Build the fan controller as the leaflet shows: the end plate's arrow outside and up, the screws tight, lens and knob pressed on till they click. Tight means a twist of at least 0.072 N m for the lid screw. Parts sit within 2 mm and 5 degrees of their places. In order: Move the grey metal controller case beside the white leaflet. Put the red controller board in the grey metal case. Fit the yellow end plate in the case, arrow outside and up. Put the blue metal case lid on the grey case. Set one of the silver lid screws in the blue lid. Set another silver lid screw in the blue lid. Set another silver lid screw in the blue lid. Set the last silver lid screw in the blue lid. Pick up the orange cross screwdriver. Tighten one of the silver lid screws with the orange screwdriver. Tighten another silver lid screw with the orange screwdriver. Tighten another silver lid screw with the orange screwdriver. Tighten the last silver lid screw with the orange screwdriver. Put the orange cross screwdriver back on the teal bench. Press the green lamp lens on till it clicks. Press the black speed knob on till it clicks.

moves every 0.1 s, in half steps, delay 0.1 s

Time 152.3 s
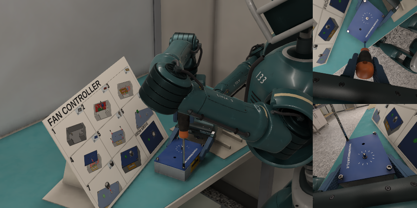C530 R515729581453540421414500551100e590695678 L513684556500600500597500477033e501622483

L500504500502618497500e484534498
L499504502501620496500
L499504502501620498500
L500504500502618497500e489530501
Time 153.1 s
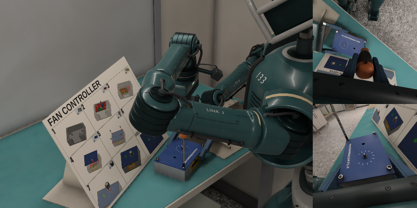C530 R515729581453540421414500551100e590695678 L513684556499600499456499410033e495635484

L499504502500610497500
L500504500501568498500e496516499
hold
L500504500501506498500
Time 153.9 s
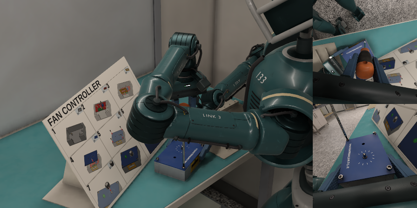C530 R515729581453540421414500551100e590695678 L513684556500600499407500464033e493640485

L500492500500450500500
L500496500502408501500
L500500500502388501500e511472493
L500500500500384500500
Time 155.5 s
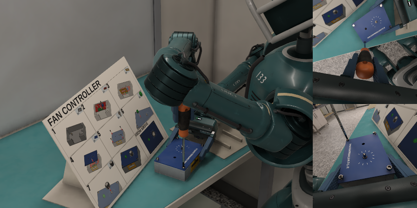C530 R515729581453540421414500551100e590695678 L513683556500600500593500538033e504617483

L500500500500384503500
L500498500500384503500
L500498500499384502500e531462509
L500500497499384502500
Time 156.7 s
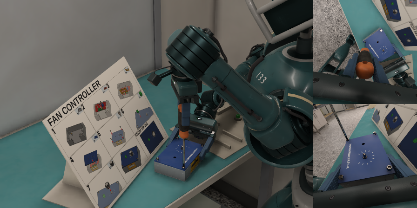C530 R515729581453540421414500551100e590695678 L513684556500600500490500600033e514604486

L498506499501620498500
L500506500501620498500
L499506502501618498500
L499506502501618498500e475536496
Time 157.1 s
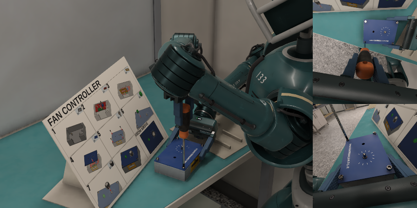C530 R515729581453540421414500551100e590695678 L513684556500600500572500570033e507612484

L500506500501618498500
L500506500502618497500
L499504502502618497500e478536495
L499504502501620498500
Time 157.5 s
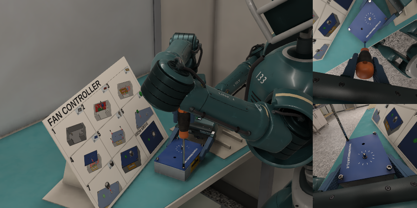C530 R515729581453540421414500551100e590695678 L513684556500600500599500488033e502620483

L502504501501618498500
L500504500502618497500e484534498
L500504500502618497500
L500504500502618497500
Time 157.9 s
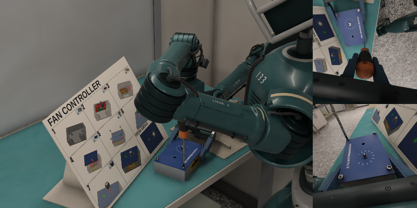C530 R515729581453540421414500551100e590695678 L513684556500600500553500415033e498626483

L499504502501620496500e486532502
L499504502501618496500
L500504500501618498500
L500504500501618498500e489530501
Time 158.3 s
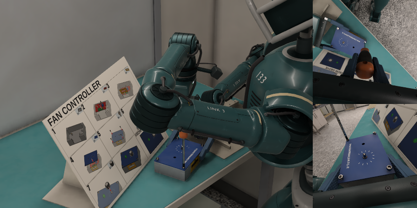C530 R515729581453540421414500551100e590695678 L513684556500600499467499406033e495633484

L500504500502620497500
L500504500501612498500
L500504500501568498500e496516502
L499504502501524498500
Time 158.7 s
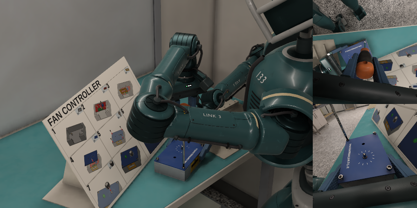C530 R515729581453540421414500551100e590695678 L513684556499600499408499460033e493639485

hold
hold
L500498500
L500492500501492498500
L500492500500450500500
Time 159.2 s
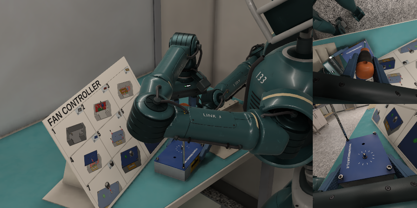C530 R515729581453540421414500551100e590695678 L513684556500600499407499465033e493639485

L500496500500406500500e509476495
L500500500500388500500
L500500500500384503500
L500498500499386502500e512468497
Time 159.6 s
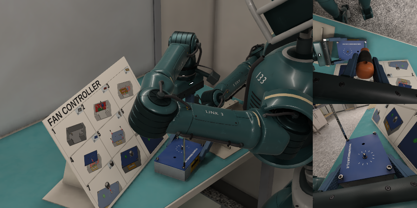C530 R515729581453540421414500551100e590695678 L513683556501600500443500418033e495635484

L500498500499384502500
L499500502499384502500
L500500500499386502500e514470496
L500500500500384503500
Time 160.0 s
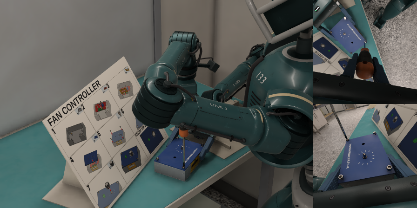C530 R515729581453540421414500551100e590695678 L513683556500600500528500404033e497629483

L500500500500384503500
L498500499500384500500e518468499
L498498499500384500500
L500498500500384503500
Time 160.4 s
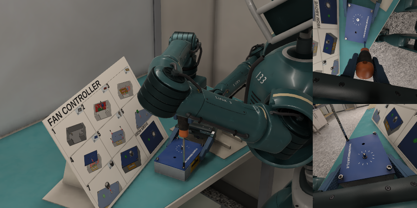C530 R515729581453540421414500551100e590695678 L513683556500600500592500462033e501622483

L500500500499384502500e522464505
L500500500499384502500
L500500500499384502500
L500500497499384502500e529464505
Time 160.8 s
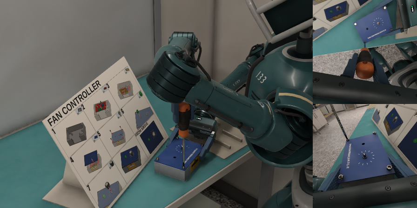C530 R515729581453540421414500551100e590695678 L513683556500600500588500548033e506614483

L500500497499384502500
L500498500499386502500
L500498500499384502500e536460513
L500500500499384502500
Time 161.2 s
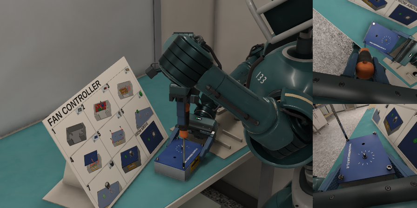C530 R515729581453540421414500551100e590695678 L513683556500600500517500598033e512606485

L500500500499392502500
L500506500499434502500
L500510500499486502500
L501508498500548500500
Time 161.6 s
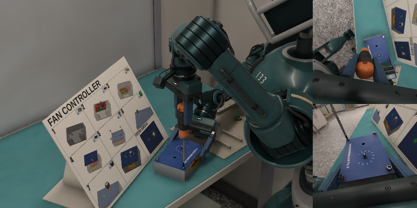C530 R515729581453540421414500551100e590695678 L513684556500600500447500585033e519599488

L500506497501594498500
L498506499501614498500e464538484
L498506499500618497500
L499506502501620498500
